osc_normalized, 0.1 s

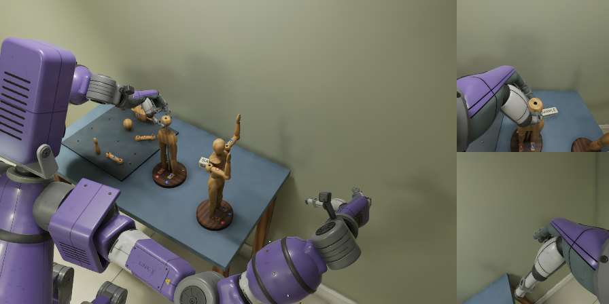R 311 -695 359, 67 47 -57, 57 -82 0, 96, tips 15 -12 123, 21 106 124, 4 106 125, -13 107 122. L 511 -168 255, -2 -63 -78, -100 0 2, 16, tips 15 -25 124, 15 -67 125, 7 -45 63, -10 -44 55. Base. Camera -340 -616 1094, 68 19 -71, 33 -94 6

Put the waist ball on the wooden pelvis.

[0.000, 0.000, 0.000, 0.000, 0.000, 0.000, -1.00, 0.000, 0.000, 0.000, 0.000, 0.000, 0.000, 0.000, 0.000, 0.000, 0.000, 0.000, 0.000, 0.000, 0.000, -0.045, 0.000, 0.000, 0.000, 0.99, 0.000, 0.000, 0.000, 0.000, 0.000, 0.000, 0.000, 0.000, 0.000, 0.000, 0.000, 0.000, 0.000, 0.000, 0.000]
